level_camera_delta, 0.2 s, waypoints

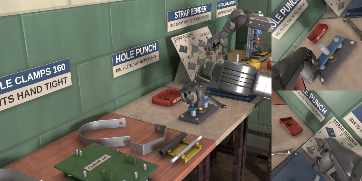R 398 413 1701, 0 100 0, -92 0 38, 13, tips 17 27 106, 17 67 108, 6 44 74, -9 40 66, -21 39 59. L 225 549 1341, 0 100 -1, 56 -1 -83, 3, tips 18 -33 106, 18 -59 108, 6 -44 66, -9 -40 60, -21 -40 54. Base. Camera 606, -1 33 95, 100 4 0

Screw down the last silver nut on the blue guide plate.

R500499500500500500499t500500500i500500500m500500499r500500499l500500500 L499499501501542500497t501490496i502510495m500500498r500500499l500499499 B500500500
